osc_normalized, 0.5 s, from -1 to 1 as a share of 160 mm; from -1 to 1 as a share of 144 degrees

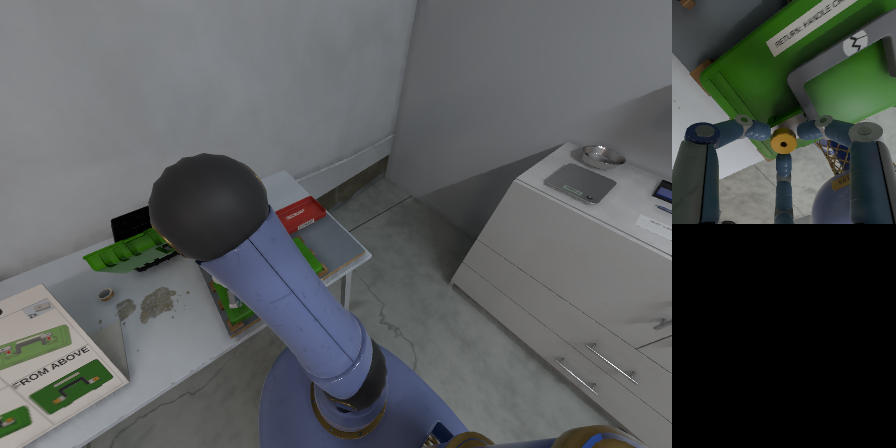R 428 43 81, 1 1 -100, -93 -37 -1, 33, tips 0 -25 132, 21 12 133, -21 12 133. Base. Camera -2 96 724, 49 -47 -73, -69 -72 0

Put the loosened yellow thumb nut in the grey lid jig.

[-0.002, 0.002, -0.001, -0.001, 0.001, 0.012, 0.70, 0.000, 0.026, 0.000, -0.038, -0.015, 0.001, 0.039, -0.015, 0.001, 0.000, 0.000, 0.000]
